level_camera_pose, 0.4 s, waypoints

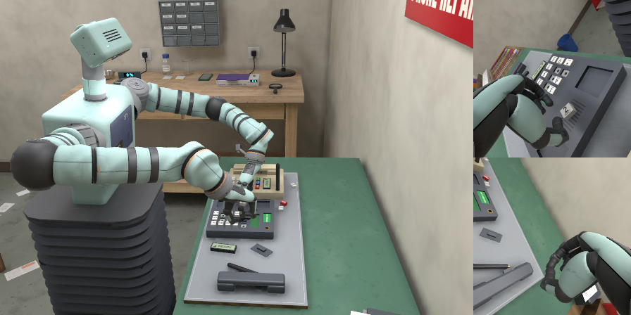R -7 542 785, 0 100 0, 94 0 33, 0, tips 14 33 90, 17 43 91, 6 37 57. L 7 689 1142, 0 100 0, 40 0 92, 11, tips 14 -22 90, 14 -56 92, 6 -36 62. Base. Camera 756, -1 43 90, 100 3 0
R498635446500600500594500533000t500500500i500500500m500500500 L502672535500600500540500592011t500500500i500500500m500500500 B500500500

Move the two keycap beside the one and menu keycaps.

Rt500502499i500498499m500500499 L499676535500600500539500592011i500500499
